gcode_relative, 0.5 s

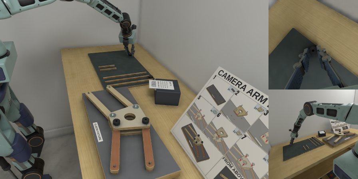R 753 296 35, 30 40 -87, 79 -61 -1, 23. Base. Camera 302 -897 541, 33 78 -53, 93 -36 5

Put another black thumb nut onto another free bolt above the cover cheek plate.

G91 G1 X-3.7 Y-10.4 Z76.5 A0.1 B0.0 C0.5 S14.8
